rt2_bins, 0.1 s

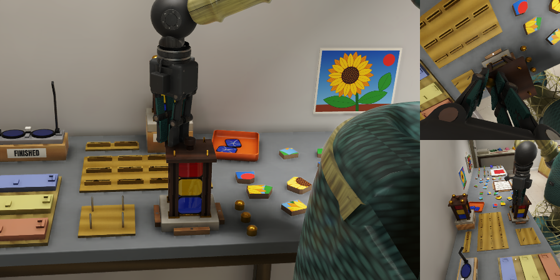R 587 256 974, -1 0 -100, -74 -68 0, 17. Base. Camera -481 383 1426, 90 -17 -40, -17 -98 3

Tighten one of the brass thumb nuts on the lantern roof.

0 128 128 128 128 128 128 239 128 128 128
